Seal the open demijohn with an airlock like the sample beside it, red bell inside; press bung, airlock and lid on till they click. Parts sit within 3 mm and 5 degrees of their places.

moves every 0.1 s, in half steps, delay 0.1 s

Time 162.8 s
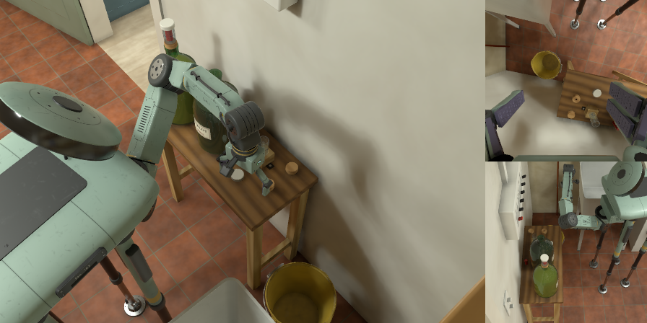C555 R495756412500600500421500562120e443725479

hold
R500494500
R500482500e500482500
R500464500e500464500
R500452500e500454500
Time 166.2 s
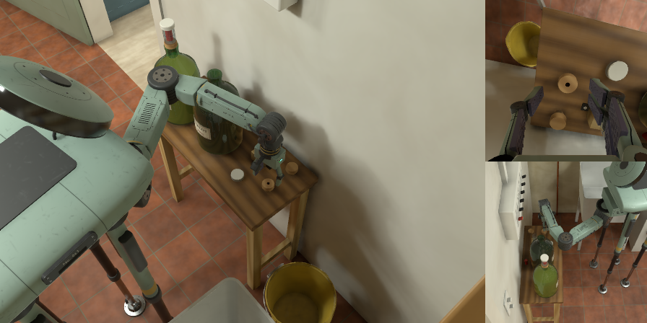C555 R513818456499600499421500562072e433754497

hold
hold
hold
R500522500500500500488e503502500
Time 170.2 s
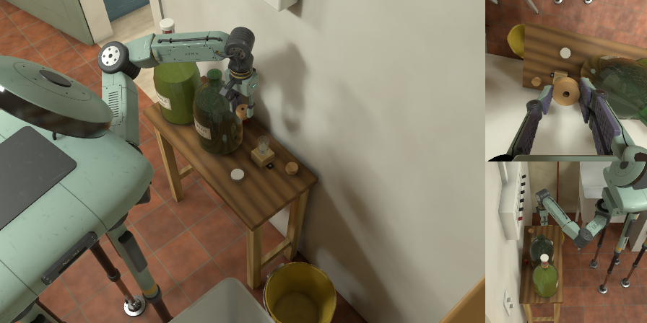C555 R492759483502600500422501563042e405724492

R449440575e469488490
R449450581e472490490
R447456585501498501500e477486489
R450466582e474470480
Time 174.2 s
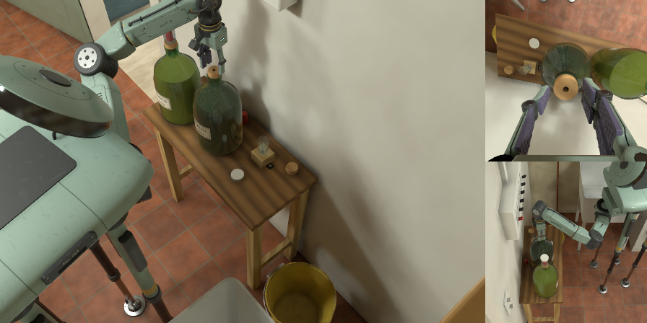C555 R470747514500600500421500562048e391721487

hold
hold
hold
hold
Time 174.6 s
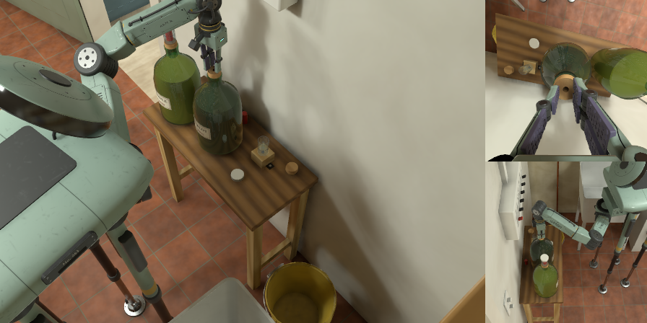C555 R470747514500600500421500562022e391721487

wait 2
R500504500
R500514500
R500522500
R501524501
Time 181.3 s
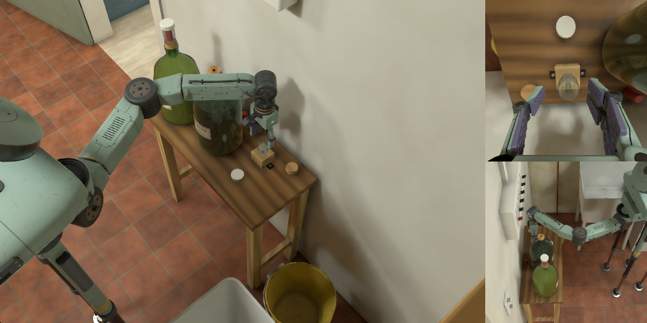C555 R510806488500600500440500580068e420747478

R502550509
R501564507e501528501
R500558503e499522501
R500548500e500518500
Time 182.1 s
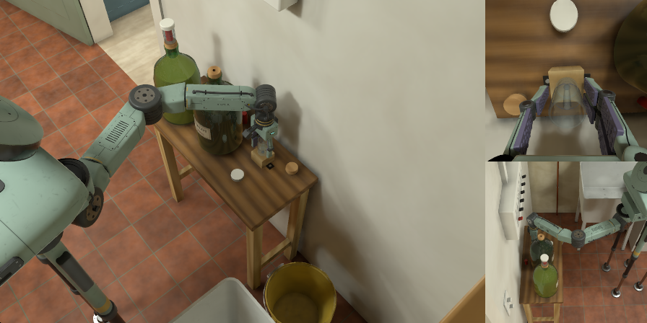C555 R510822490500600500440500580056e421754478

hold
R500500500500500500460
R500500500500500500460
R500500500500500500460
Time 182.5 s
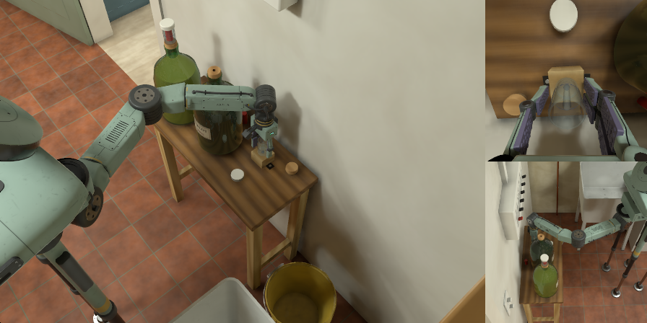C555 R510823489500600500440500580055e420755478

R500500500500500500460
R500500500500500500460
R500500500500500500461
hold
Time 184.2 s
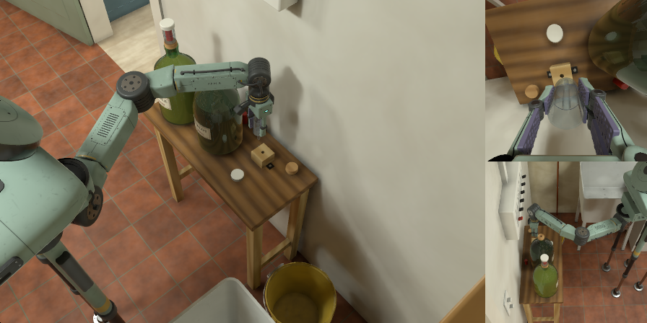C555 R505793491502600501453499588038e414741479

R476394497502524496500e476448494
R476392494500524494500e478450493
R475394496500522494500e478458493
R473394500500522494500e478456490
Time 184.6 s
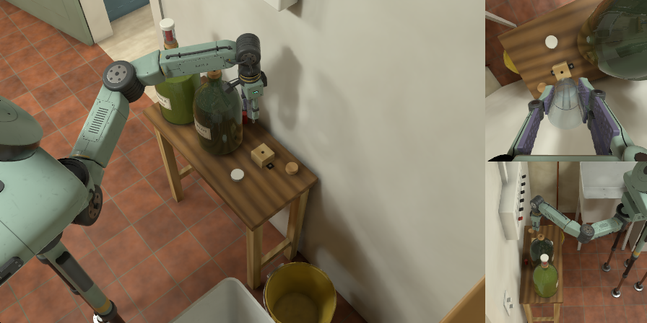C555 R500770490506600502469500595038e409730478

R470396505500522494500e479458489
R464400513500524497500e481460487
R453408525500526500500e482464489
R445422540500524503500e485468489
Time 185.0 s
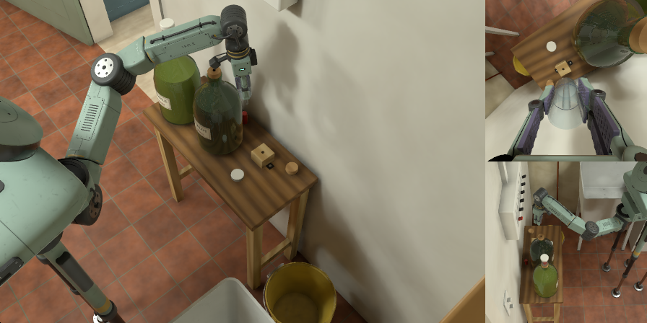C555 R493748491510599501485500599038e404721476

R437436558500524506500e488474489
R433452567501524510500e495480491
R435468571502522511500e496480490
R439482567502520511500e495476488
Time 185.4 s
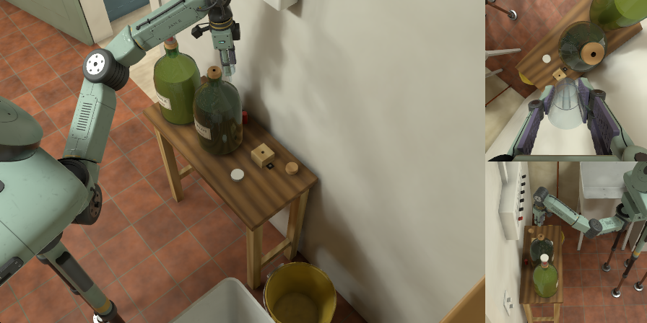C555 R480734502507600499503501600038e401715474

R454502551502514509500e490486495
R471516534502508506500e490500504
R488518516e494506505
Re500502503
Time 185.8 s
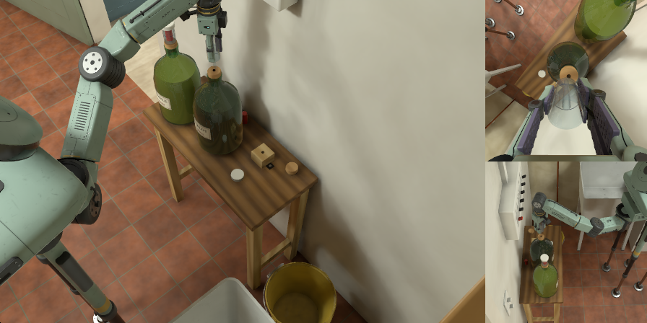C555 R470733513501600500514500599038e400713473

hold
hold
R501506501
R501510501
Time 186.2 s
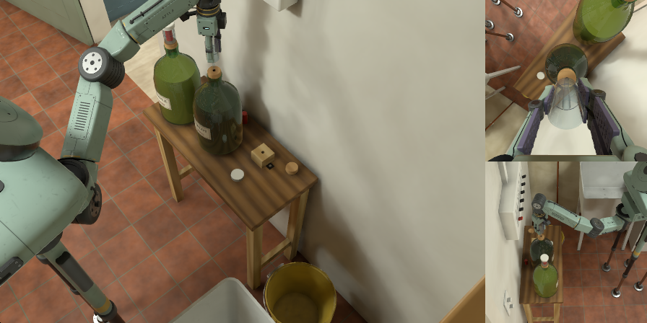C555 R470734513500600500514500599038e399713473

R500514500
R500514500
hold
R500502500
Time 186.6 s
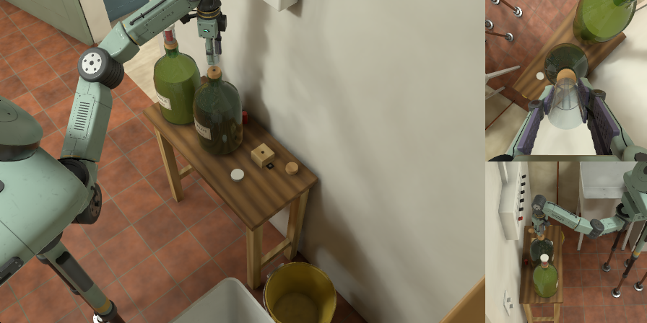C555 R470737513500600500514500599038e398715474

hold
hold
R500516500
R500532500
R500540500
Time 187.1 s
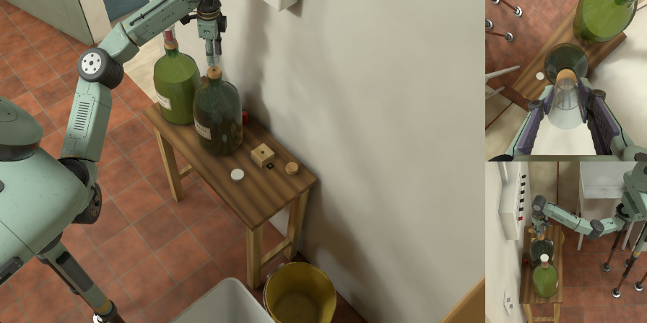C555 R470738513500600500514500599038e398715475

R500536500e487512509
R500526500
R500516500
R500508500
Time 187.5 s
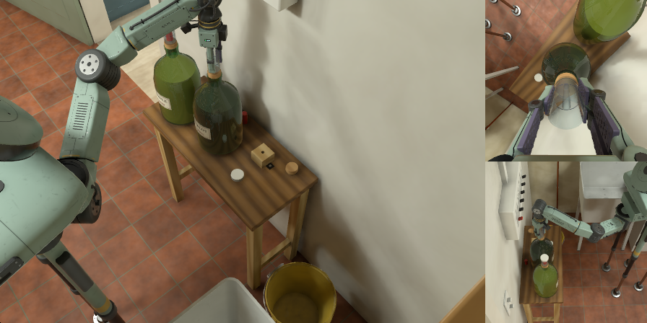C555 R470745513500600500514500599038e395718477

hold
hold
R500506500499500501512
hold
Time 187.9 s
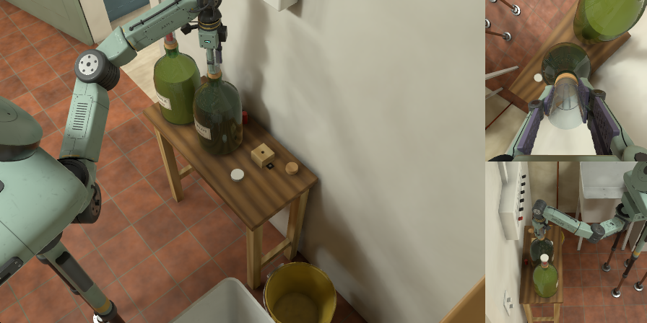C555 R470746513501600500514500599038e394718477

hold
hold
hold
hold
R500482500
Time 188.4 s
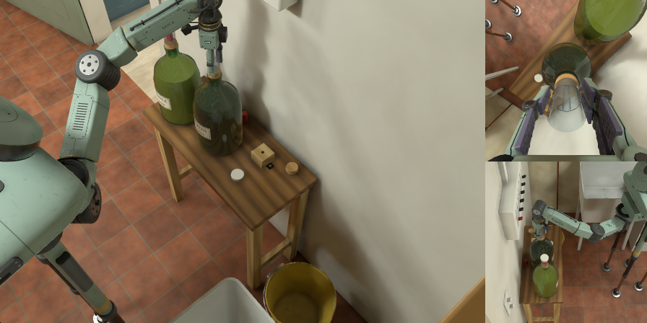C555 R470746513500600500514500599050e395719477

R500450500
R500426500
R501420501e536454468
R501442501e526456469
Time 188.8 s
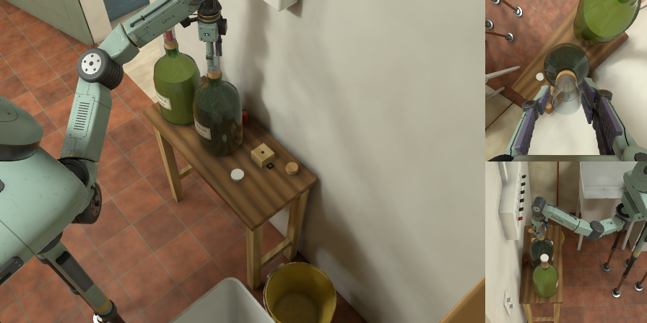C555 R470737514500600499514501599050e398715475

R500472500
hold
hold
hold
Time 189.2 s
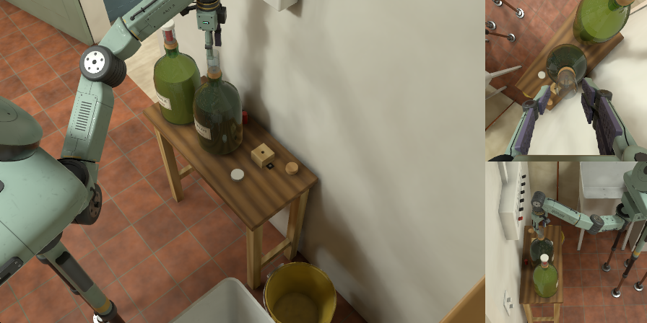C555 R470730514500600499514501599050e402709471

hold
R500500500500500500472
hold
hold
hold
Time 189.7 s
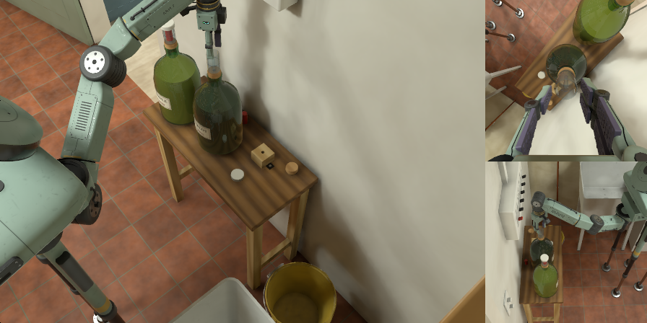C555 R470730514500600500514500599042e402710471

hold
hold
hold
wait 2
R500510500
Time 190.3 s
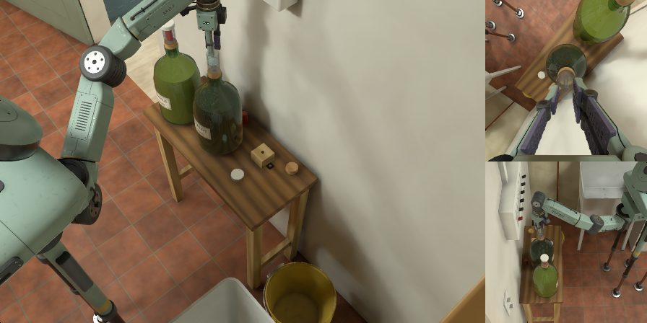C555 R470730514500600500514500599022e402710471

R500520500
R501524501
R501526501
R501528501
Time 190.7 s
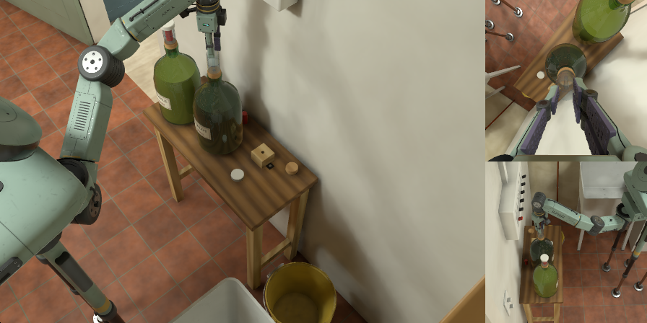C555 R470731514501600500514499599022e401710472

R500526503
R500516503
R501506501
R501504501
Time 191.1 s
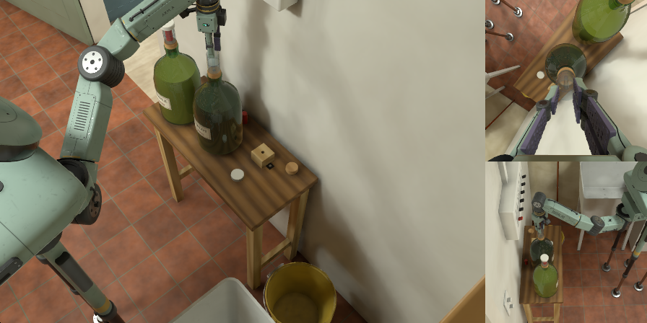C555 R470731514501600500514500599022e400710472

hold
hold
R502488496500502500505
R506476489500504500500e511480485
R519474467500508500500e511476482
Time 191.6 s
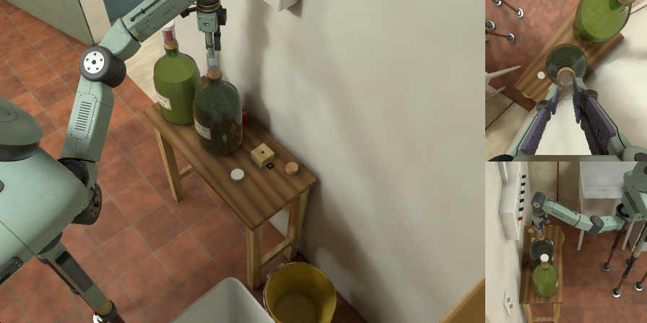C555 R470731513500600500515500599022e402710471

R533486444500514500500e511486488
R547500426499520501500e512496492
R555512414499524501500e516498494
R559520410500526503500e523502496
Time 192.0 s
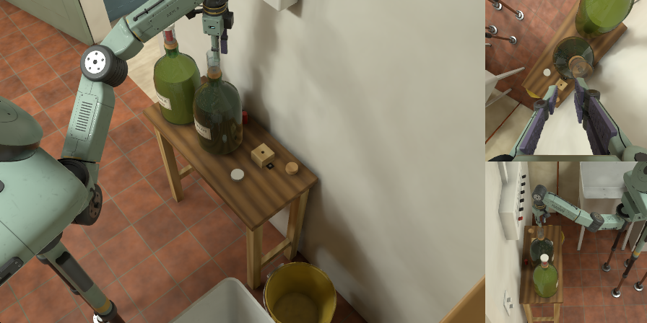C555 R476727503500600500524500597027e404707469

R559528410500526506500e534506494
R559536419500526506500e540512494
R560548423501528507500e547516493
R559560434505530512500e553520491
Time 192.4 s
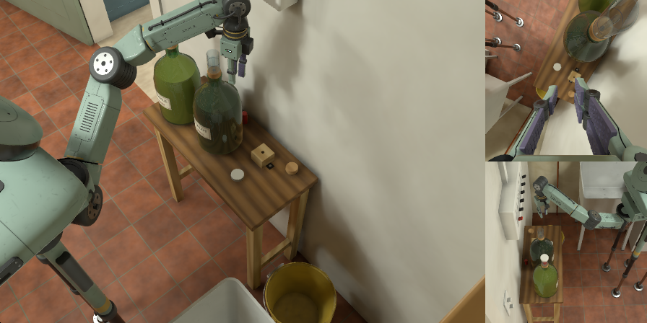C555 R489733485496600500542501591027e410708467

R557574447508530515500e560526490
R550588472510528518500e557532489
R543598491514526519500
R533600513517522519500
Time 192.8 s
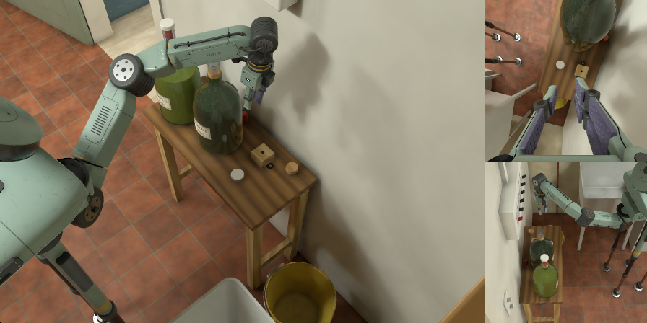C555 R501748474486599507560502580027e423713465

R525602528519520518500
R517598541520516517500e537538497
R513600548522516518500e533538495
R508594554522514518500e530538495
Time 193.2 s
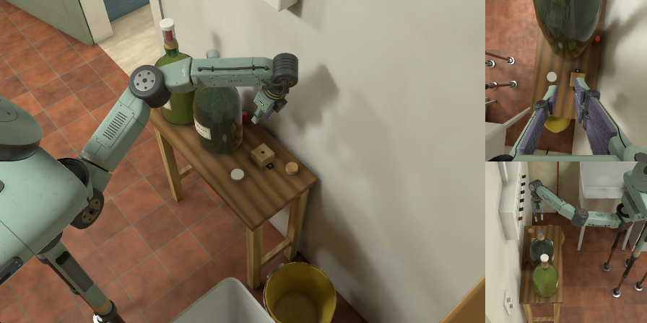C555 R506769479474594523570502571027e432722464

R505594560524512519500e530544495
R500590564526510517500e529546496
R499590565526510517500e527548495
R496588568526508517500e526550493
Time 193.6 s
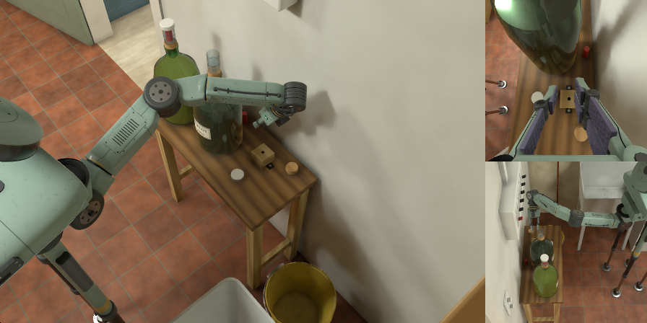C555 R508789491464585540576502565027e439732463

R494586569526508517500e527556492
R492578566526508517500e528554489
R488570562526506517500
R487560557527506516500
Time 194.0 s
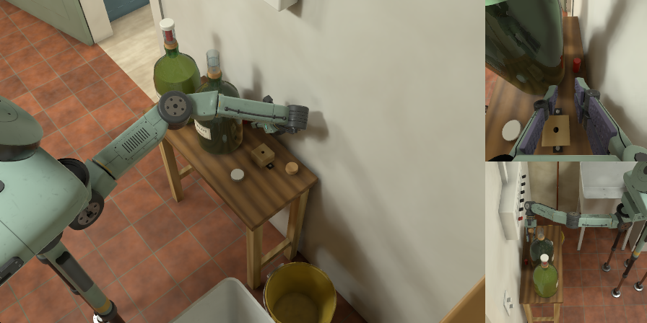C555 R506807505456570556580501561027e446743461

R485554553526504514500
R484546546523504514500
R483540541522502513500
R482536540519502510500
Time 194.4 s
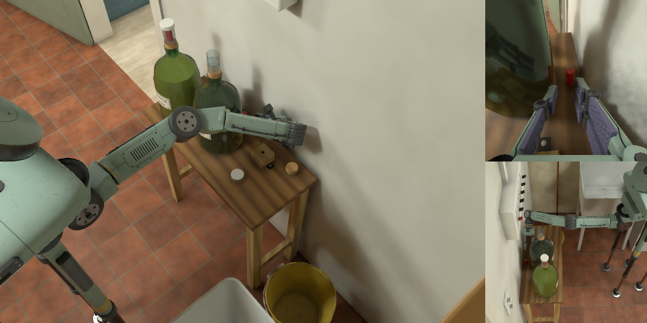C555 R503819516451554568581501558027e450755457

R485530534516502510500
R492518521
hold
R499498501
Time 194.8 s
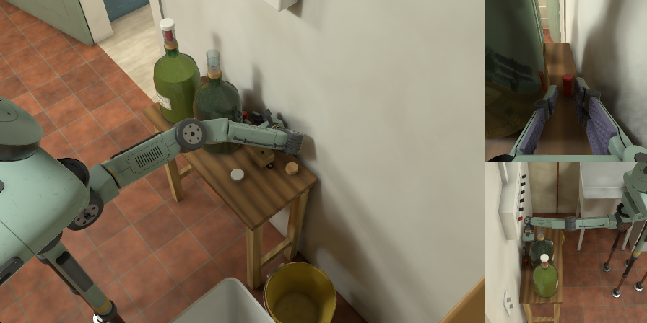C555 R500825522448542574582500557027e452763455

hold
hold
hold
hold
R496506511500498500500
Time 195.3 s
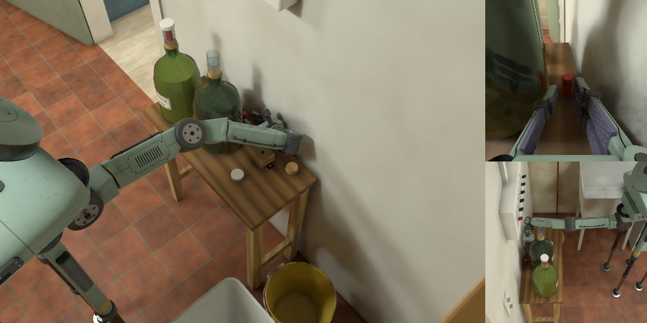C555 R500825522448543574582500557027e452763455

R491512524
R488516529
R486514526e491522511
R486514523
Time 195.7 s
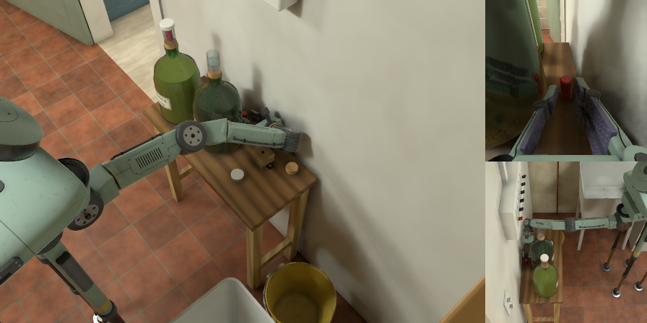C555 R499827526447542574581500558027e452766455

R484512522
R489510518
R491508514
R494504508
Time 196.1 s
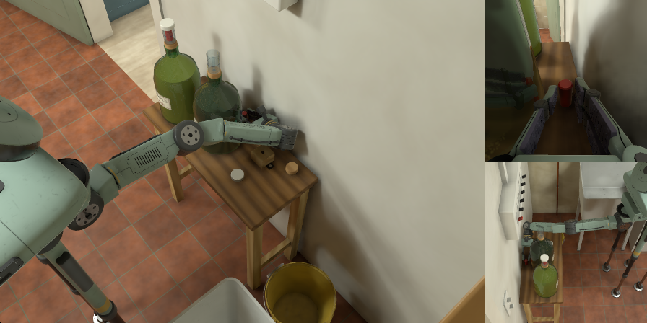C555 R496829531447543574581500558027e450768457

hold
hold
hold
R500500500500500500473
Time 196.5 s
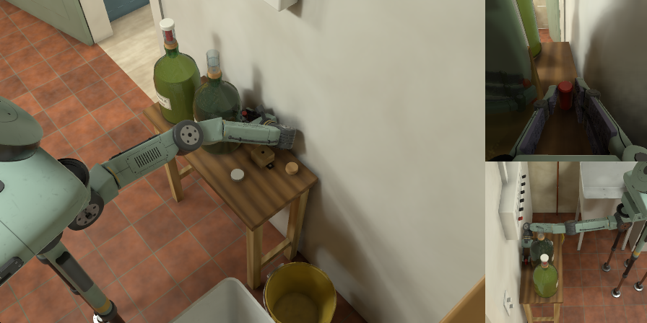C555 R495830532448542574581500558027e449769458

hold
hold
hold
hold
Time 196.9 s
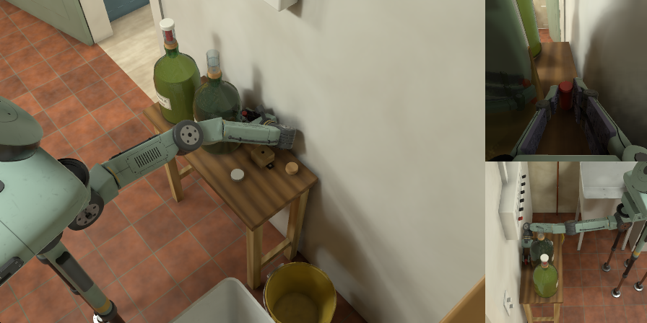C555 R495830532447542574581500558023e449769458

hold
hold
hold
R504496496
R509494489
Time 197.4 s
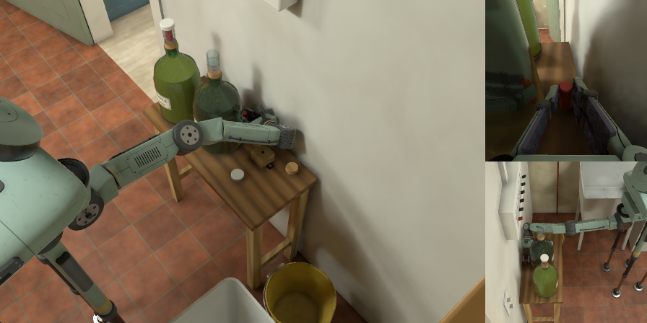C555 R495830532447542574581500558022e449769458

R513488481
R514484474
R518478466
R521476457
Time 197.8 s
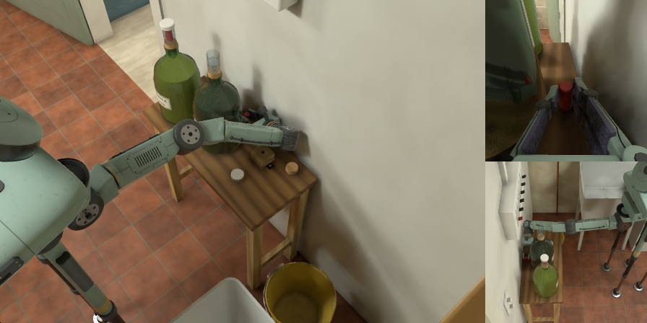C555 R498827527448543574582500558022e450767457

R523470453499504501500
R525464446497510500500
R525460435495518497500
R526460427495522497500e482438519
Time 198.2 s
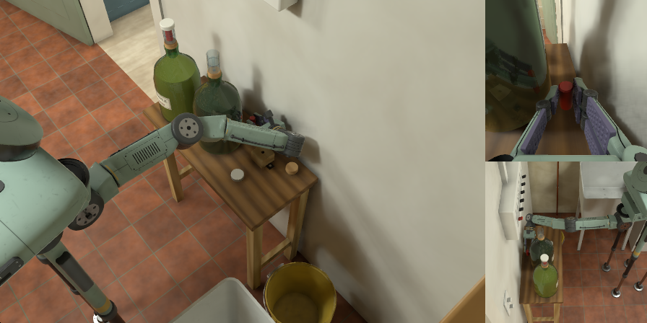C555 R503820517452544576585500553022e450761458

R527462415493524498500e488440511
R527466407493524498500e490446504
R524472404493526498500e493454501
R522482398493528498500
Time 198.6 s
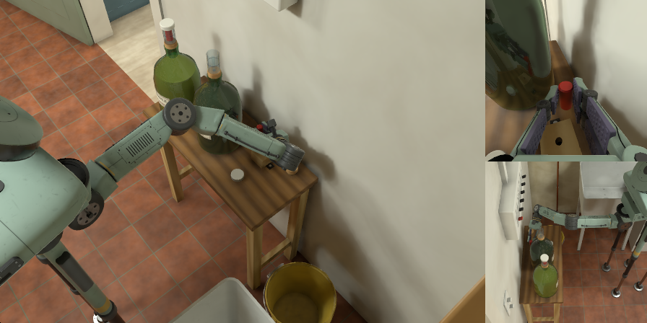C555 R509813499468548582593500537022e447748461

R516496395496528498500
R512512399500526500500
R507534406503526500500
R504552411507526502500e525520478
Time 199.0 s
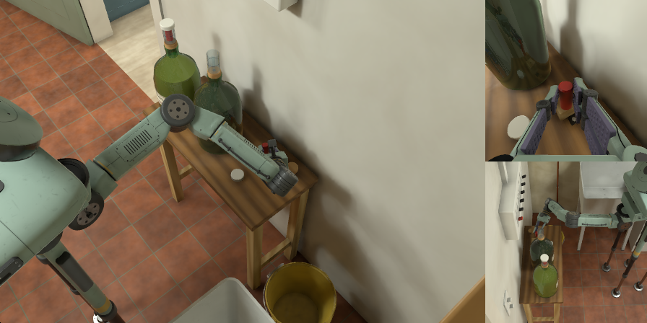C555 R512813477486549586599499517022e447743460

R497564428510524502500e528528475
R495566443510518502500e525536478
R495556464506512500500e518536484
R498538483503506500500e512520487
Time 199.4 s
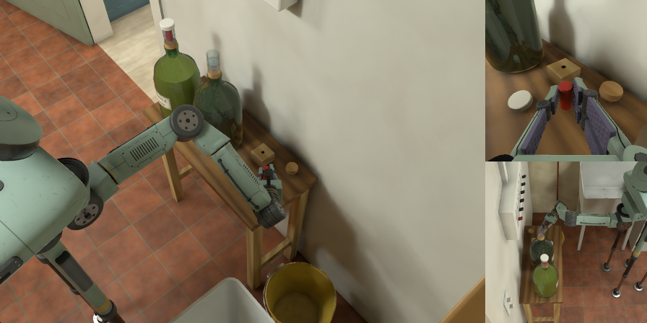C555 R512825463499543590600500501022e452749455

R499522496e506512495
R500512500
R499506501
hold
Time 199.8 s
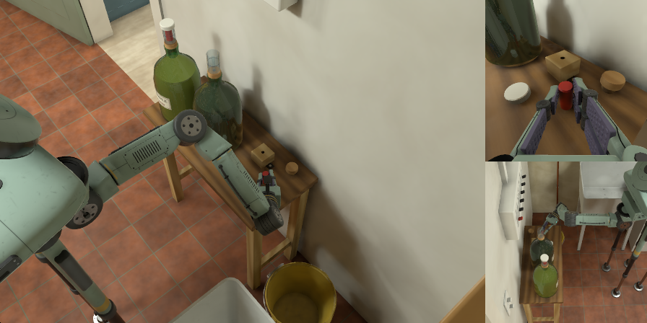C555 R512830462500543590600500500022e454752453

hold
R501500501500500500500
R501500501500500500516
hold
R500500500
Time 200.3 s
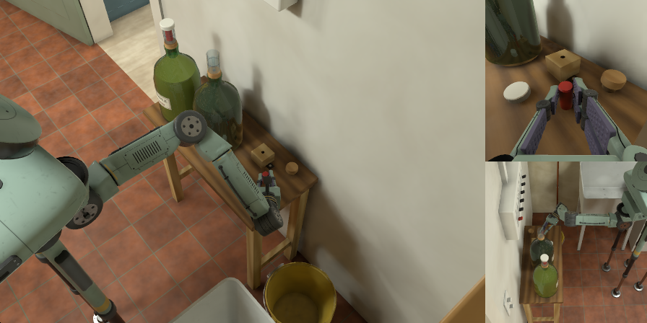C555 R512830462500542591600500500023e454753453

hold
hold
hold
hold
R500498500489496499500
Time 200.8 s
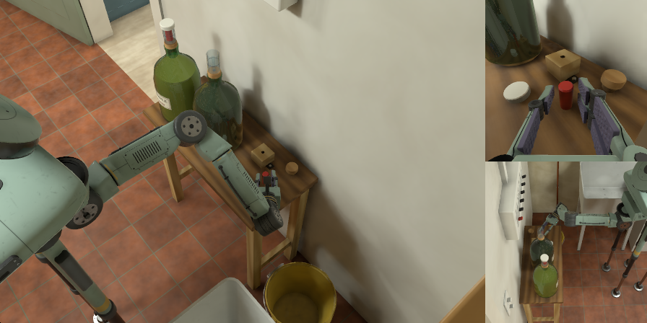C555 R512830462500543591600500500038e454753453

R501496499479490500500
R501494501472484498500
R501494501469484498500
R501496501468484497500
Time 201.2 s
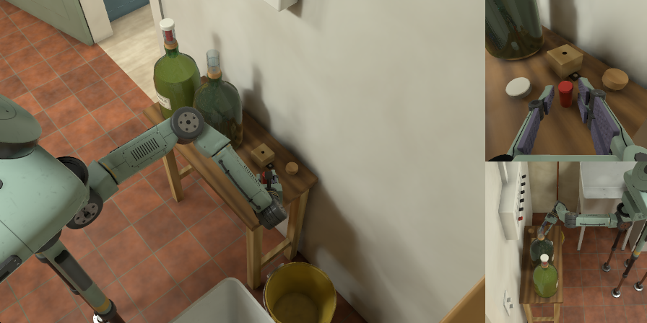C555 R512829462495554584600500506038e451752456

R501496501468484497500
R501496501469482495500
R501496501469484495500
R500496503468484494500
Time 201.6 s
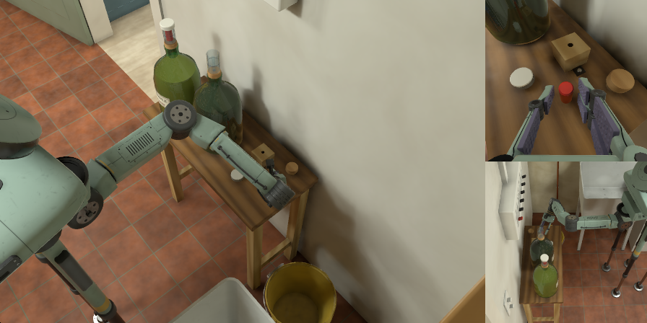C555 R512828462487572569598500518038e446752461

R500496503469484492500
R501496504468482491500
R501496504469482490500
R498498504469484490500e467504526
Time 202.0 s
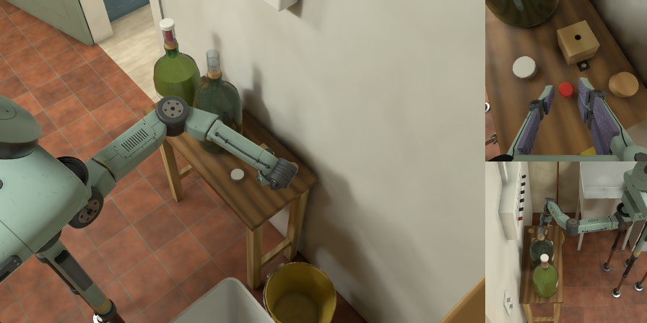C555 R512827463485586549595500530038e441754466

R498498504469484490500
R498498504470484487500
R498498504470482487500
R498500504471482485500
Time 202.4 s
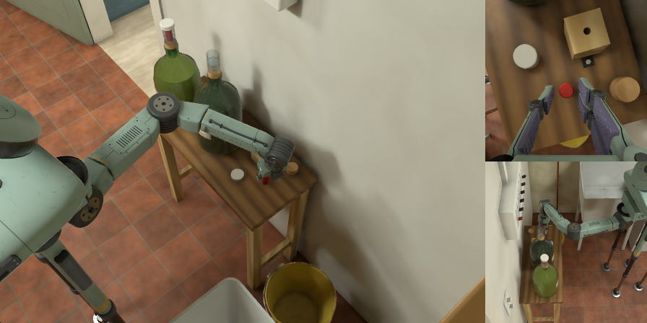C555 R512827463488595527591500541038e434756471

R500500503473484484500
R498500504473484484500
R498500504473484484500e456524520
R498500504474484483500
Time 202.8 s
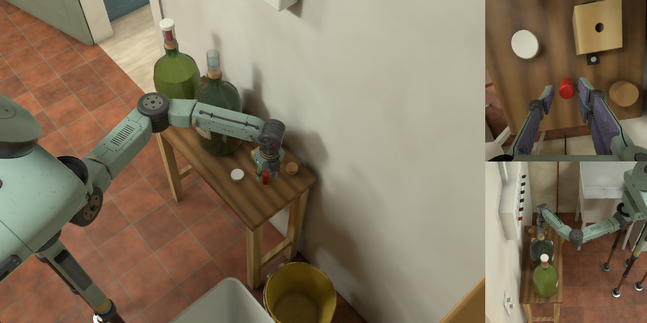C555 R512827464497600506585500552038e425761476

R498500504478488484500
R499500501488492492500
R500500500
hold
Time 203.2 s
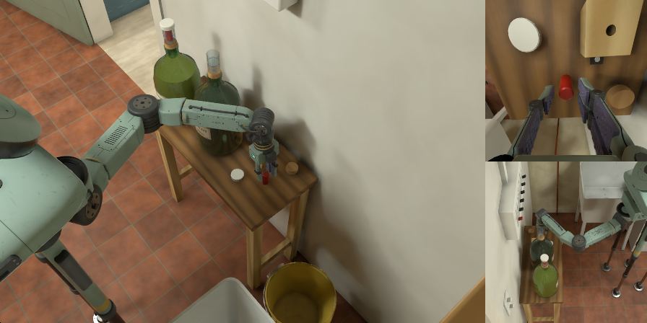C555 R511827465507599491580500560038e417766479

hold
R499502501500500500462
R499504501
hold
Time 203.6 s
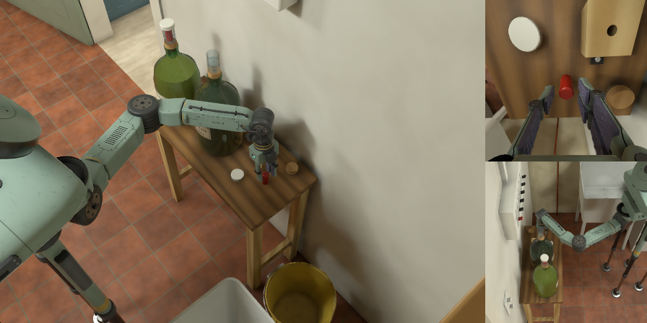C555 R511827465507599491580500560038e417766479

hold
hold
hold
hold
